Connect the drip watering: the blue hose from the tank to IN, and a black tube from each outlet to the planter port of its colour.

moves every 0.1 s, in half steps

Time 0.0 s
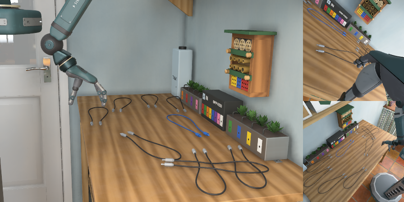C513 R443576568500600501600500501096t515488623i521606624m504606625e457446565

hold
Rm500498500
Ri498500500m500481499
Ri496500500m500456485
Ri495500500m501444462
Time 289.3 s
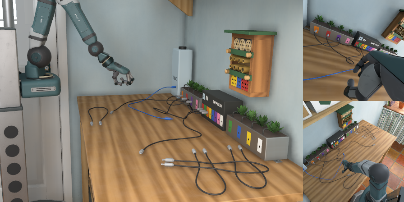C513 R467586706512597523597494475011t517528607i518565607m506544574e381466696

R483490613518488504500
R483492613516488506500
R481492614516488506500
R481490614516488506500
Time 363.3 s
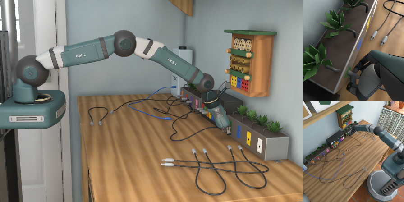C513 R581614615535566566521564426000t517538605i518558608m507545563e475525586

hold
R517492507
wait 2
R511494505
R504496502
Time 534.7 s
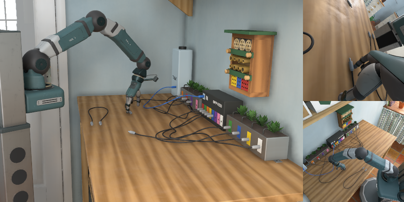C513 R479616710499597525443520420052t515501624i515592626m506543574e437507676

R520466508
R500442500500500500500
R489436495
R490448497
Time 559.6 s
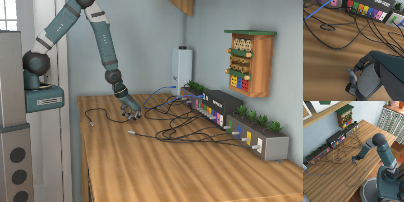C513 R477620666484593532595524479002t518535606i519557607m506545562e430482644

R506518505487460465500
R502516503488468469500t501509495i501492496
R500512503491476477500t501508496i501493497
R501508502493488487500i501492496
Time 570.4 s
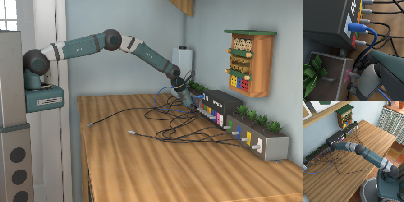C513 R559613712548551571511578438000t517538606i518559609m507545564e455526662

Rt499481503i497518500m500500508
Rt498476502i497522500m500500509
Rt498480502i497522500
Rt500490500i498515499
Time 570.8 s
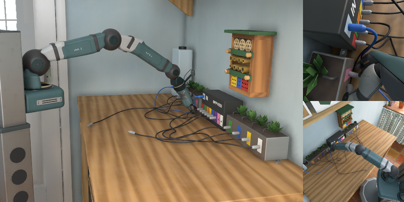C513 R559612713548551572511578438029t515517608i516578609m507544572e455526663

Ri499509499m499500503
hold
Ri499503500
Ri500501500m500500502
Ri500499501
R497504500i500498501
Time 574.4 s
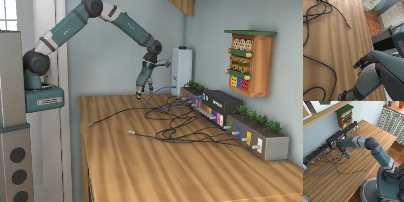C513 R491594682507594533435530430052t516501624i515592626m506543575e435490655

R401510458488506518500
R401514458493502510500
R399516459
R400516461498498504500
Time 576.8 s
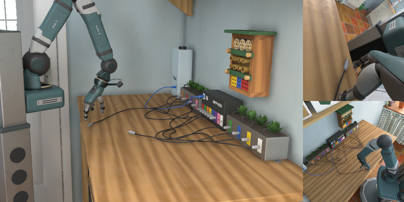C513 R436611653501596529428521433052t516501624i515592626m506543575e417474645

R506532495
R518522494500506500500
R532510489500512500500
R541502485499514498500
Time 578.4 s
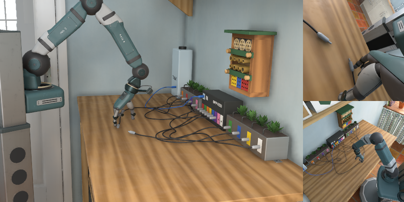C513 R471615647507596527416521450052t516501624i515592626m506543575e438487640

R543492506
R522466504
R500442500
R487436499
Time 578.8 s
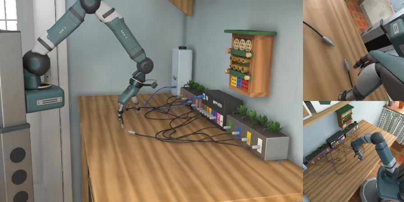C513 R476607647508596527416521450052t516501624i515592626m506543575e436486640

R489448498
R494470499
hold
R500498500
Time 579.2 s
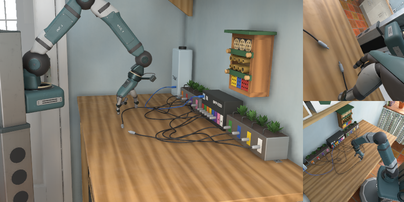C513 R475602647508596527416521450052t516501624i515592626m506543575e431482639

hold
R500504500498502501500t500503499i500496498
R492518499495508506500t500508494i500489486
R482534498489512513500t501512486i501488484
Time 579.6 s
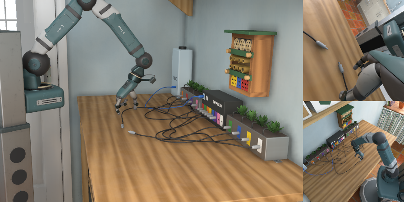C513 R473604647506597524413517453041t516507622i515583619m506543575e433483639

R477544499486516515500t500511484i501490485
R476546498484518516500t500509487i501491493
R479542498483516514500t500511493i501490497
R483534497487514512500t501510497i501490499
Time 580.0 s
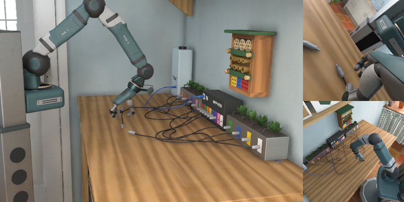C513 R469613646497599513407503462022t516520607i517571608m506543575e440490642

R490520497492508506500t502511499i501495499
R496508498497504502500t501507500i500495500
Rt499497500i500497499m500500499
Rt500505497i502488495m500500497
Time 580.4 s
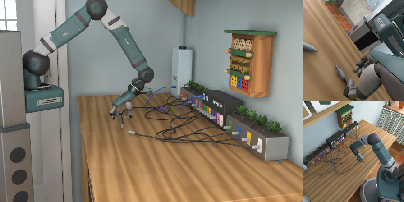C513 R468615646496599511406500465013t517526606i517566607m506543574e442493643

Rt500499500i500498500m500501500
Rt501502500m500500501
Rt500500501i499501502
Rt501510496i502491496m500500498
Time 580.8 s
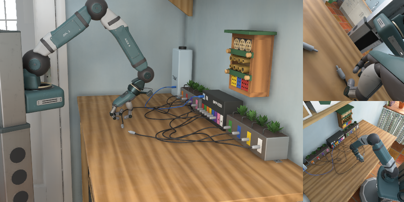C513 R468615646496599511406500465009t517529606i518563607m506543574e442493643

Rt500501500i500501500m500501500
Rt500499501m500500501
R500502497
R503516488500504500500i499503501m500500501
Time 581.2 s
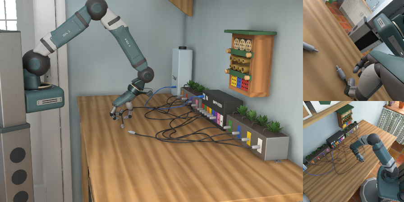C513 R468615645496599511406500465009t517530606i518564607m506543575e442493642

R508532477500506500500
R508538480500506500500
R506534491
R502522499
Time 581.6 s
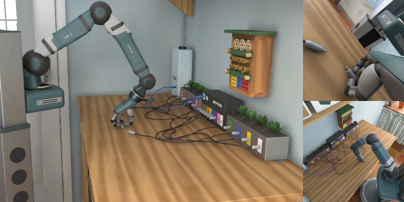C513 R469622642496599511405500469010t517529606i518564607m506544575e447497640

hold
hold
Rt500505500i500496501
hold
hold
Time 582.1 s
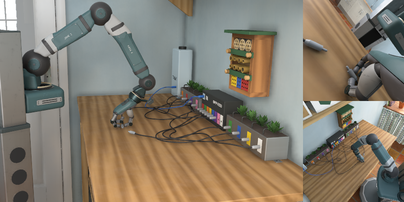C513 R469623642496599511405500469006t517532606i518562607m506544575e447498641

Ri500496501
Ri500496501
Rt500502500i500496501
Rt501501499i501498499m500500499
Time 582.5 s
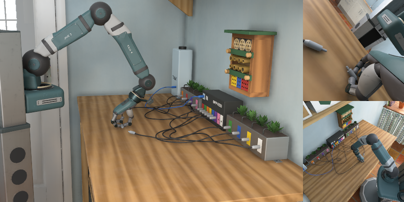C513 R469623642496599511405500469003t517534607i518559608m506544575e447498641

Rt501505497i501495497m500500497
R502502499502498499500t502508495i502492495
R502498499511490495500t501508495m500500497
R502492499521478488500t501509496i501491497m500500497
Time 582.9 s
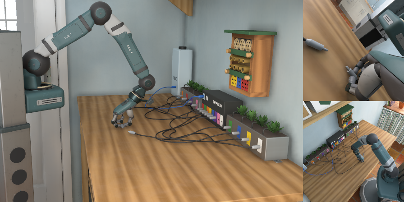C513 R469623642497599514406502466001t518535605i519558606m506544572e446497640

R503486498528466480500m500500497
R504484499532458477500m500500497
R509484499533452474500t501510495m500500497
R512484499529450472500
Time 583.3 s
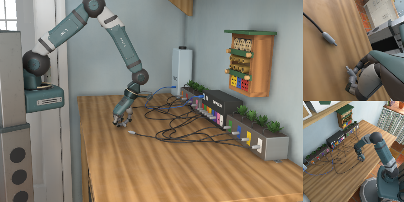C513 R471620643505593536421526444000t518535606i518558607m506544568e440489637

R514484499526448471500i502491495m500500497
R516486498522446469500
R516490498519444469500m500500497
R517492500515442470500
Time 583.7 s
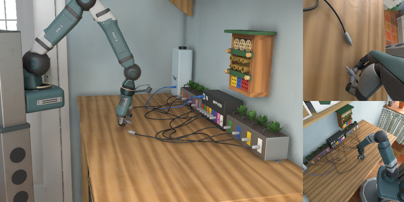C513 R474617643507584553455551426000t518536606i519558607m506544565e433483634

R517494500512442469500
R517496500508442470500m500501499
R516498498504442468500
R517500500499442468500
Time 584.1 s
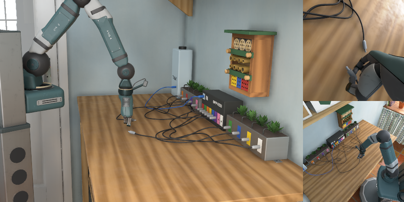C513 R477616643501580560501560420001t518536606i519558607m506545563e429480632

R519502499497442468500
R519506499492442469500
R517508500489442468500
R516510501486444471500
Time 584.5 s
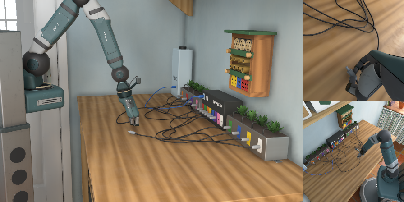C513 R481617643494583555547551428001t518536606i519558607m506545563e429480632

R516510501483444470500
R514512499481446470500
R513514501478446469500
R510516500475448469500
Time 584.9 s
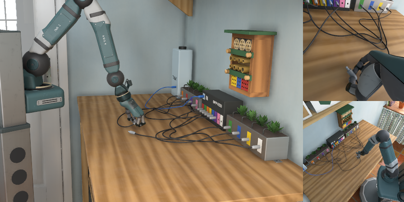C513 R484620642494591541581529449001t518536606i519558607m506545563e432482632

R507516503475452471500
R502514503476456473500
R501512502479466478500
R498510501483474483500
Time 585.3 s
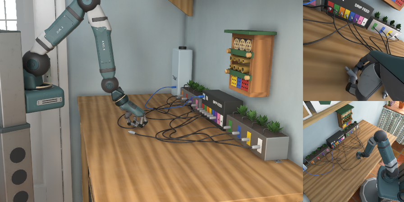C513 R485623642501597523596505474001t518536606i519558607m506545563e436485632

hold
R501506502498496497500t500509496
hold
R500504503
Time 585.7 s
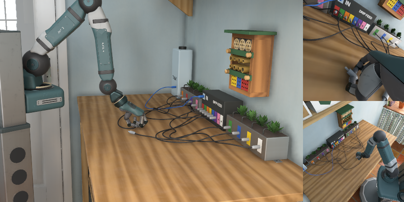C513 R486623641505598519598499480001t518536605i519557607m506545563e437486633

R498504501501502502500t501508497i501492496
R498504501509512499500t501506498i501494497
R498504501520524493500t501504499i501495498
R497506502529534486500t501503499
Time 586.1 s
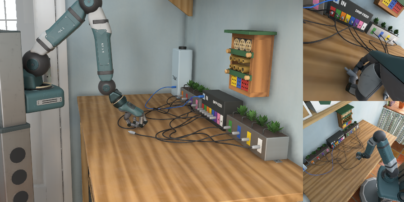C513 R486623642509596525596498472001t518535605i519558607m506545563e438487632

R496506501538540480500i500496499
R497508500544542476500t501502500
R497508500546540472500i500497498
R498508501544534469500t500501501
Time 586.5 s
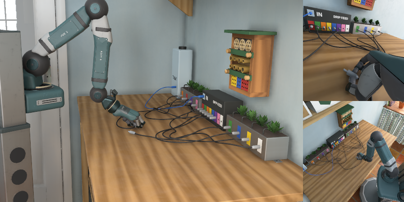C513 R486623642534583545584495446001t518535605i518558608m506545563e445495632

R500508500541528468500m500500501
R500508500535522473500
R500506500528516477500i500497499m500500502
R500506500517508486500
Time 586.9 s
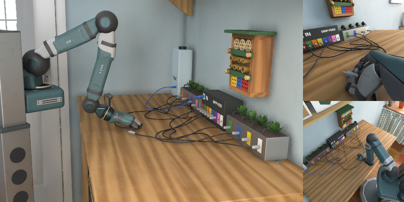C513 R487622643556562556573494432002t519535606i519558607m506545564e455508633

Rt499502499
R502506499503502500500
hold
Rm500500502
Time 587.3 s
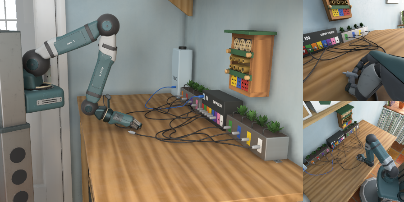C513 R487622643558559556572494431002t519535606i518559608m506545564e455510632

hold
Rt500508496i502492496m500500503
Rt501517491i503484491
Rt502525483i505477483m500500501
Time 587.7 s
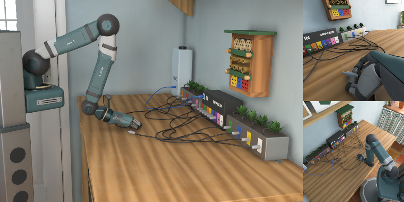C513 R487622643558559556572494431000t519535605i519558607m506544565e455510632

Rt503525483i505477482m500501499
Rt503525483i505477482
Rm500501498
R505496504
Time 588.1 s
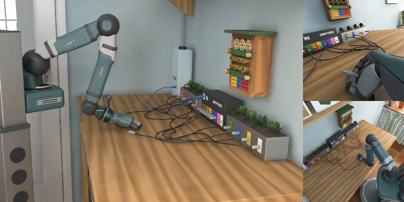C513 R487622642558559556572494431000t519537605i518557607m506545564e455510632

R511474505
R527454503505502504500
R548446498511506509500
R568450495515510514500
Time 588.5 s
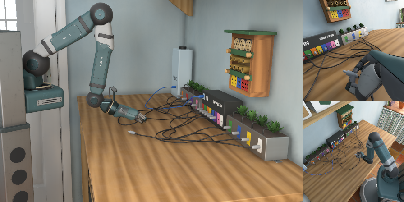C513 R494613643557559557570501429000t519537605i518557607m506545563e449499632

R580456494517512520500
R587466494518514522500
R594478494520516525500
R600490492520518528500
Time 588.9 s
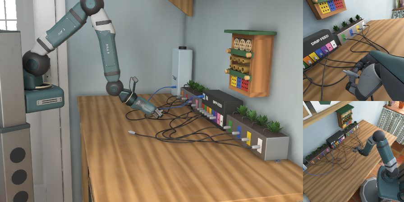C513 R513607642554559560561522424000t519537605i518557607m506545563e440489631

R605498491521520529500
R603502490520520528500
R603504490520522528500
R602504491518524529500
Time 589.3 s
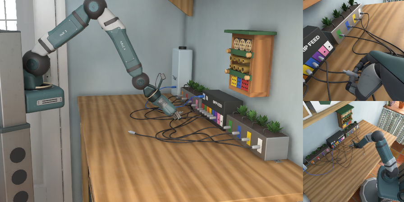C513 R534608641551561561542544421000t519537605i518557607m506545563e443492631

R602504491518524529500
R600506492514522527500
R593510495512518523500
R580514499509514516500
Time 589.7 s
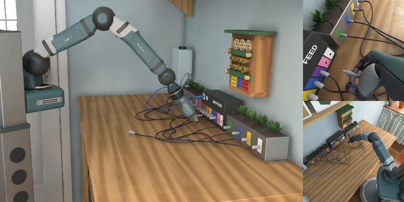C513 R555610640548564560521558422000t519537605i518557607m506545563e451503631

R568518503506508508500
R556520506502504503500
R547520508
R535516507
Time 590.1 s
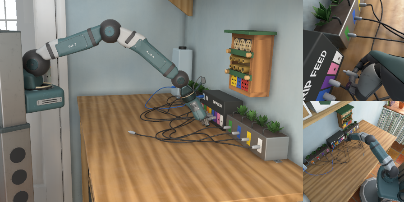C513 R566614642548564560517560422000t519537605i518557607m506545563e458515632

hold
R504500502
hold
R500500500
hold
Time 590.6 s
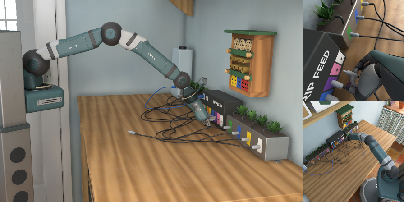C513 R567614642548564560517560422000t519537605i518557607m506545563e459518632

hold
hold
hold
R506500501496490508500
R511500505491484514500
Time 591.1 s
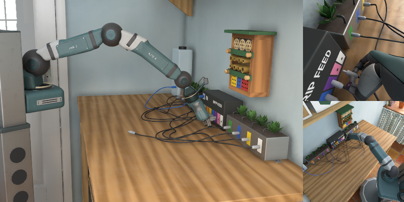C513 R568614642543567561519559422000t519537605i518557607m506545563e459519632

R513500505494488512500
R512500503
R510498503500498500500
R507500503
